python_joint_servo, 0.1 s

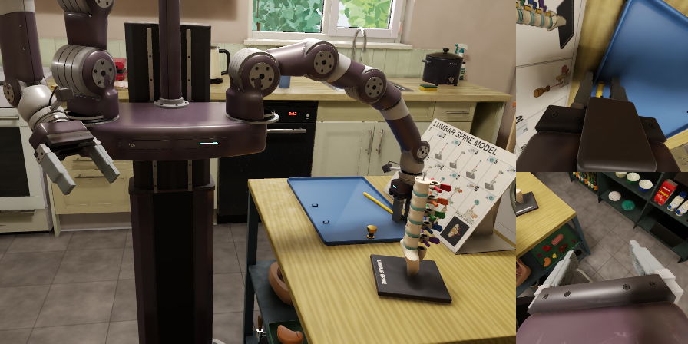R joints 41 -8 51 137 97 52 -10, 298 -164 303, 58 53 -62, 74 -65 13, 94. L joints 96 79 21 41 0 39 -87, 8 689 17, 0 0 -100, 14 -99 0, 34. Torso joints 840. Base. Camera 1101 -48 627, -90 23 -36, 22 97 4
right.servo_j([0.713, -0.136, 0.887, 2.398, 1.690, 0.902, -0.177])
right.gripper.move(0.094)
left.servo_j([1.673, 1.380, 0.369, 0.716, -0.004, 0.679, -1.525])
left.gripper.move(0.034)
torso.move(0.840)
base.move(0.000, 0.000, 0.000)

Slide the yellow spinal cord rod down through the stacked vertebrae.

left.servo_j([1.673, 1.382, 0.367, 0.715, -0.003, 0.681, -1.526])
left.gripper.move(0.000)
